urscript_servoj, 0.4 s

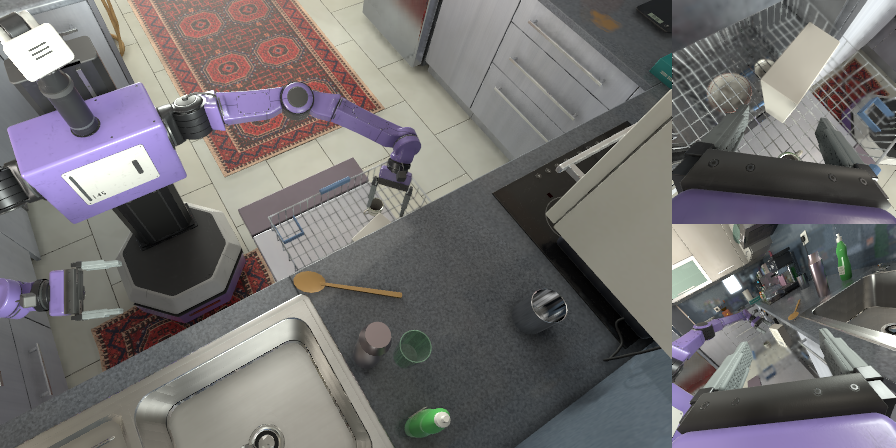R joints 135 77 46 134 19 -19 102, 446 -82 400, 35 93 -7, 89 -36 -27, 94. L joints 108 77 44 41 127 93 -127, 474 661 174, 43 -48 -77, -74 -67 0, 94. Torso joints 578. Camera 936 145 1318, -38 27 -89, 50 86 5
servoj([2.3610, 1.3370, 0.7971, 2.3316, 0.3364, -0.3339, 1.7721]) # right
rq_move(0) # right
servoj([1.8866, 1.3459, 0.7706, 0.7115, 2.2236, 1.6314, -2.2156]) # left
rq_move(0) # left
set_torso([0.578])

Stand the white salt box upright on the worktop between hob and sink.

servoj([2.3594, 1.3368, 0.7979, 2.3307, 0.3376, -0.3357, 1.7714]) # right
servoj([1.8485, 1.3169, 0.7656, 0.6718, 2.2523, 1.6355, -2.2366]) # left
